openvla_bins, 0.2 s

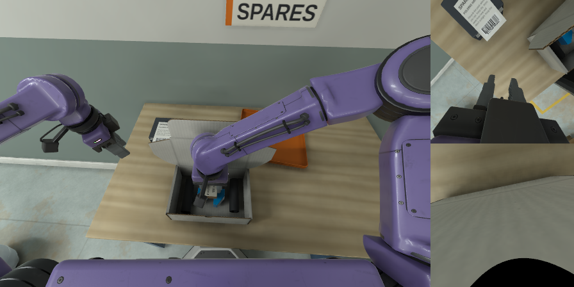R -13 141 556, 0 58 81, 100 5 -4, 39. L -277 15 506, 15 50 85, 53 69 -49, 30. Base. Head 0 54. Camera 601, 0 -58 -81

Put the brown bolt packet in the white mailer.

128 133 134 128 128 128 101 128 128 128 128 128 128 82 128 128 128 128 128
